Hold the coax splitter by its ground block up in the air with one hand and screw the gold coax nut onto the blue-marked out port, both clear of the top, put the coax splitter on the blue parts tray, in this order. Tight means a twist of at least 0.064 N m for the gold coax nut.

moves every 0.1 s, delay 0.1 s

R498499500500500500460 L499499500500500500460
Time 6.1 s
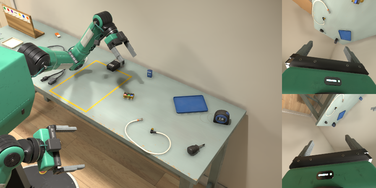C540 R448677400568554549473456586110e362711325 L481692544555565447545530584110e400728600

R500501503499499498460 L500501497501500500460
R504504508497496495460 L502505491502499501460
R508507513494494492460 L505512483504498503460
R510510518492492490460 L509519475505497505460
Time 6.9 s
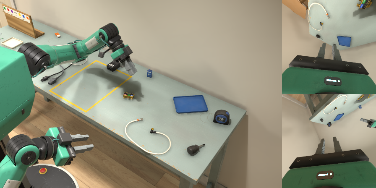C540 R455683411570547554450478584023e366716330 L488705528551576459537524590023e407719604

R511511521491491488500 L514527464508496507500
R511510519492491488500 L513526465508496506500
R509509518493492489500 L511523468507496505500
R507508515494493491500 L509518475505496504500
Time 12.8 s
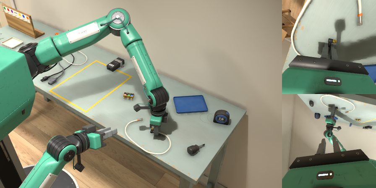C540 R470698438566534568425539553024e377724343 L512756487497600500522500598008e471646550

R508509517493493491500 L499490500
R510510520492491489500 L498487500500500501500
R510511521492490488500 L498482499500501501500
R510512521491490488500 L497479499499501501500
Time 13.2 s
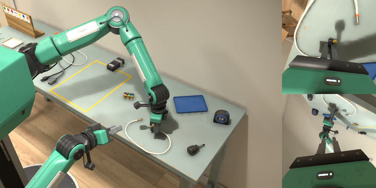C540 R475703445562532572426554540024e381723345 L512752487497600500522501598009e470645551

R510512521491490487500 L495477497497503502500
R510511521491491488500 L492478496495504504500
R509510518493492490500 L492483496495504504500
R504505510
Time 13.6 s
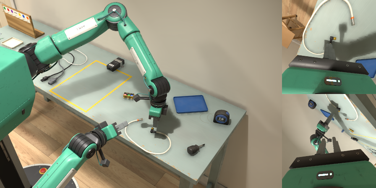C540 R480708455557531576433571522024e386722350 L510743486493600495526507596000e468642555

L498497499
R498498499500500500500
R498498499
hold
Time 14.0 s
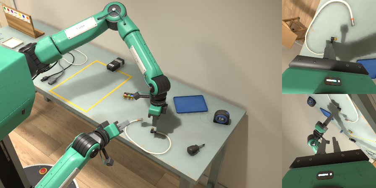C540 R480709456556531577434573519024e388721351 L510742485492599494527508596000e468642556

L499499500500500500523
L499501500500500499500
L500504500501500498500
L500509501502499497500
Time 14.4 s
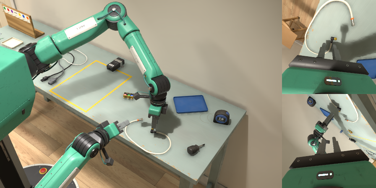C540 R480709456556531577434573519024e388721351 L510743485492600494527508596023e468642556

L502514502502498496500
L503517503502498495500
L502517503502498495500
L501514502502499495500
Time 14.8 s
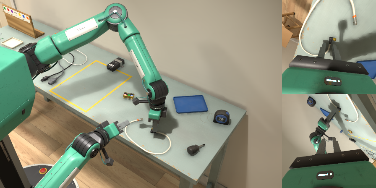C540 R480709456556531577434573519024e388721351 L511749487498600497525503597023e469643554

L501510502502499496500
L500505501
hold
L499499500
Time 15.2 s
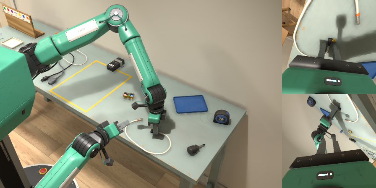C540 R480709456556531577434573519024e388721351 L512753487502600499524500597023e470643551

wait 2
L499500499
L498503500
L498504500
L498505500
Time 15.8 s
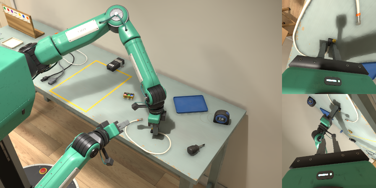C540 R480709456556531577434573519024e388721351 L512754487502600499524500597023e470643551

L498504499
L498504500
L499502500
L499502500
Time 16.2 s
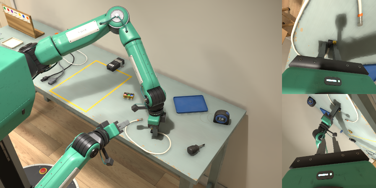C540 R480709456556531577434573519024e388721351 L512756487502600499524500597023e470644550

L499499500
hold
hold
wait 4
L499498500500500499477
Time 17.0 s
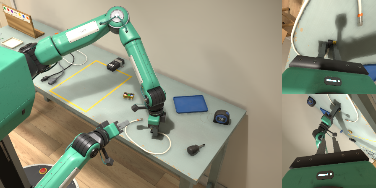C540 R480709456556531577434573519024e388721351 L512756487502600499524500597023e471644550

hold
hold
hold
hold
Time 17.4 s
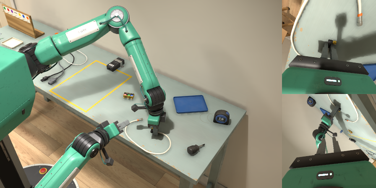C540 R480709456556531577434573519024e388721351 L512756487503600499524500597008e470644550

hold
R500501503499499498500 L499495499
R502503507497497496500 L499491499
R505506512495494493500 L498485500
R508509516493493491500 L497479500500501501500
R509511519492492490500 L495473497498502502500
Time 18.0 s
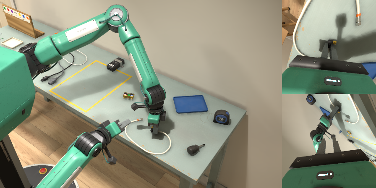C540 R482711459554531578438577513024e390721353 L511753487503600499524500597008e470642551

R510512520492491489500 L492470495495504504500
R510512520492491488500 L488471494491506506500
R510512520492491488500 L485473492489507507500
R510511520491491489500 L484475492489508507500e493500515
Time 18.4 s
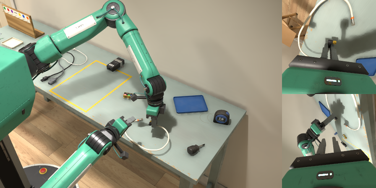C540 R487716467549532581450587496024e395719359 L509742485497600492530509595008e466640558

R509512520491491489500 L484475491489508507500e494499512
R509511518492491489500 L485477492490507507500e495499509
R509511517493492490500 L487479493491506507500e496498506
R506508513494494492500 L490484495493504505500e498501504
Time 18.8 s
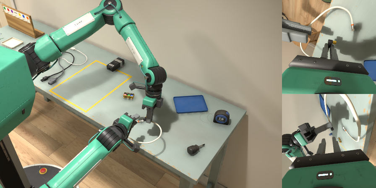C540 R491722476543534583467592479024e401719368 L503732482486596477538527588008e463639565

R503505509496496495500 L493490496495503503500e499502503
R501501504498498497500 L495494498e501503500
hold
hold
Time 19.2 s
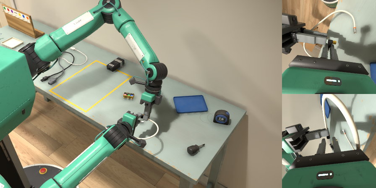C540 R494724480540536584476593472024e403719373 L500727480479593470540536584008e461639567

hold
hold
hold
R498499500
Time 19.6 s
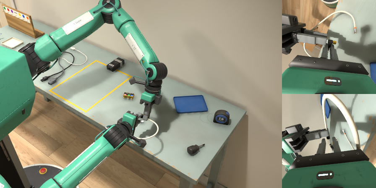C540 R494724480541536584477593471024e403719373 L500727480479593470540536584008e461639567

hold
hold
hold
hold
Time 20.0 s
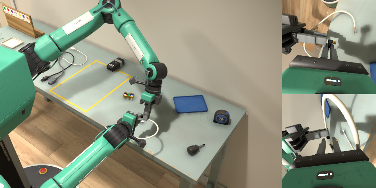C540 R494724480541536584477593471024e403719373 L500727480479593470540536584008e461639567

hold
hold
hold
hold
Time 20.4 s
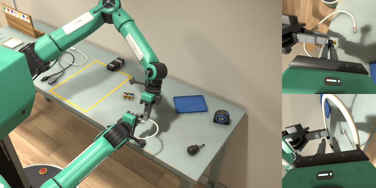C540 R494724480541536584477593471024e403719373 L500727480479593470540536584008e461639567

hold
hold
hold
hold
hold
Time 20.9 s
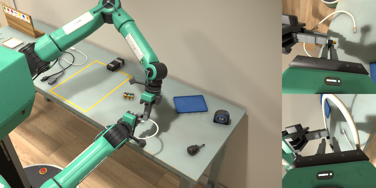C540 R494724480541536584477593471024e403719373 L500727480479593470540536584008e461639567

hold
hold
hold
hold
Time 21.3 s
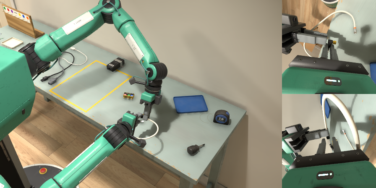C540 R494724480541536584477593471024e403719373 L500727480479593470540536584008e461639567

hold
hold
hold
hold
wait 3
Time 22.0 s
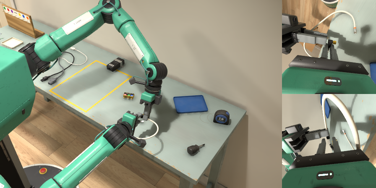C540 R494724480541536584477593471024e403719373 L500727480479593470540536584008e461639567

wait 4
R502499502500502499500
R505500505500503499500
R506502508500502499500
R505504510
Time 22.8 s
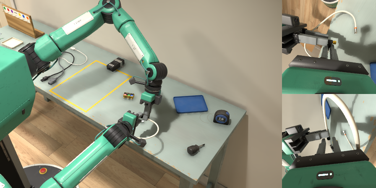C540 R495725481543536583477593472024e404718374 L500727480479593470540536584008e461639567

R504503510
R503502508
R501501504
hold
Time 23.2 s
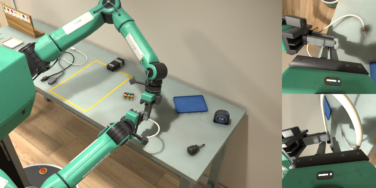C540 R497726485543536583477593472024e405719378 L500727480479593470540536584008e461639567

hold
R499498500500500500476
hold
R499499500
